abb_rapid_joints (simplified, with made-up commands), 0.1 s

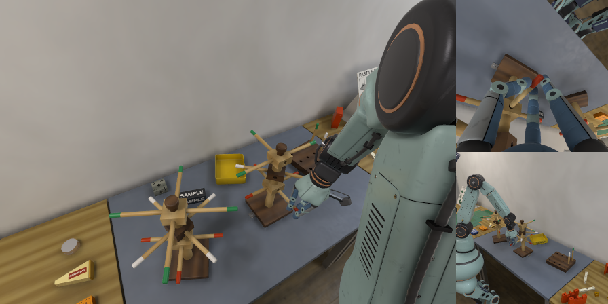R joints 43 11 132 -151 -34 16, 275 -205 145, 13 13 -98, -13 99 11, 17, tips 0 -9 146, 14 16 156, -15 12 156. Torso joints 273. Base. Head -29 42. Camera 46 170 730, 65 -35 -67, -48 -88 0
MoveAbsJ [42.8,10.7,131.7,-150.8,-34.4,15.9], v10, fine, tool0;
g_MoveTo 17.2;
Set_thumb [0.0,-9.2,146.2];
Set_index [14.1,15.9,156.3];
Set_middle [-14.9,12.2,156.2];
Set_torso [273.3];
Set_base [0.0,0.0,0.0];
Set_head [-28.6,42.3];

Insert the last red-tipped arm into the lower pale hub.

MoveAbsJ [42.2,11.0,131.2,-151.2,-34.7,16.6], v30, fine, tool0;
g_MoveTo 2.1;
Set_thumb [0.0,-4.4,143.8];
Set_index [14.2,12.7,156.2];
Set_middle [-14.6,8.2,155.7];
Set_base [0.0,0.1,0.0];
Set_head [-28.4,42.3];
